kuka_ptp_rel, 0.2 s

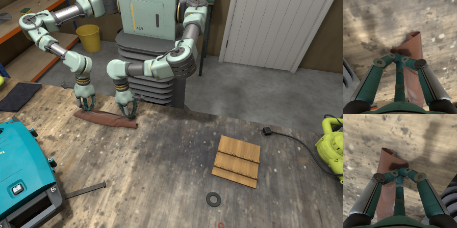R joints 86 41 -107 118 -141 93 70, 455 -208 23, 16 -10 -98, -95 27 -18, 0, tips 0 -5 147, 8 2 148, -6 3 148. L joints 88 9 -109 105 -134 96 93, 440 10 24, 15 13 -98, 91 37 19, 0, tips 0 5 147, 8 -2 147, -6 -3 148. Torso joints 309. Base. Camera 1035 388 787, -64 -18 -74, -28 96 1

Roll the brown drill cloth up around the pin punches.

R: GRIP(3.4)
R: SET_thumb({thumb_x 0.0, thumb_y -25.2, thumb_z 9.9})
R: SET_index({index_x 27.6, index_y 15.9, index_z 15.9})
R: SET_middle({middle_x -27.7, middle_y 15.9, middle_z 15.9})
L: GRIP(3.6)
L: SET_thumb({thumb_x 0.0, thumb_y 25.1, thumb_z 9.8})
L: SET_index({index_x 26.6, index_y -15.9, index_z 15.0})
L: SET_middle({middle_x -27.3, middle_y -16.4, middle_z 16.0})
